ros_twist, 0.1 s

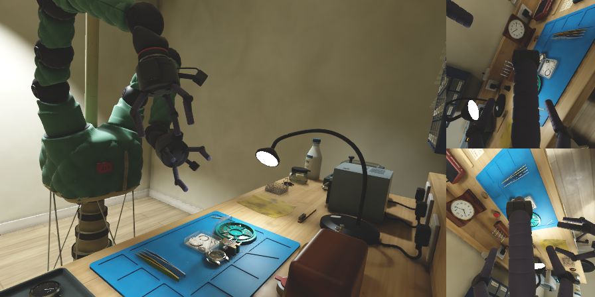R 749 -227 233, 39 2 -92, -92 -3 -39, 102. L 716 -126 132, 92 -32 -23, -39 -78 -49, 102. Camera 1148 -592 292, -58 80 -15, 80 59 9

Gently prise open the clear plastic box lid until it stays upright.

finished: true
